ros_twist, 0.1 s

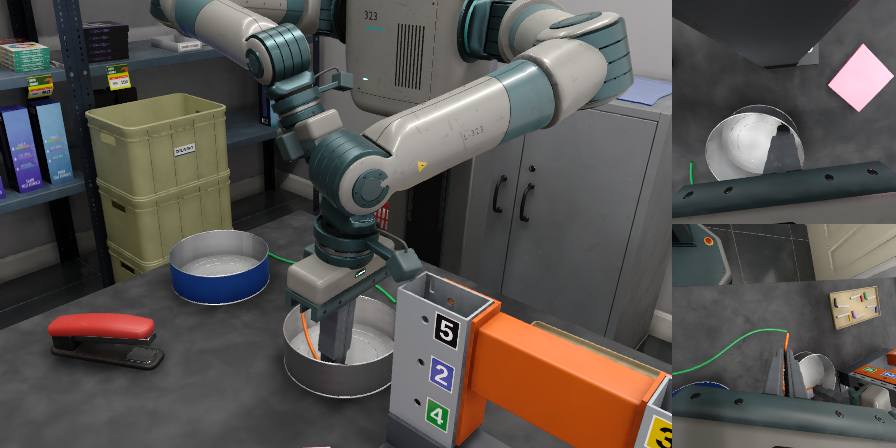R 578 238 114, -8 43 -90, 41 84 37, 4. L 746 348 22, 0 -8 -100, 100 -2 1, 0. Camera 1197 711 493, -70 -56 -43, -63 78 1

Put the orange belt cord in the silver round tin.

right_twist: {linear: {x: 0.020, y: 0.096, z: -0.023}, angular: {x: 0.21, y: 0.65, z: -1.06}}
right_gripper: {position: 0.000}
left_twist: {linear: {x: 0.007, y: -0.002, z: 0.000}, angular: {x: -0.06, y: -0.03, z: 0.05}}
left_gripper: {position: 0.000}
